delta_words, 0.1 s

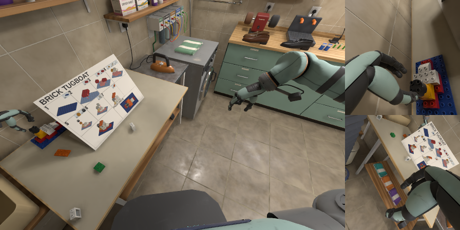R 257 376 347, 0 100 -1, -100 0 7, 32, tips 12 9 104, 13 69 105, 5 37 62. L -655 485 347, 3 100 3, 8 2 -100, 41, tips 12 -12 105, 18 -66 105, 4 -66 105. Base. Camera 1501, 0 77 64, 100 0 0

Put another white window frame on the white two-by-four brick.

R right 0 close 1t500499500i500499500m500500500 L up 7 tipaway 0t500501500i500499500m500500500 B500500500
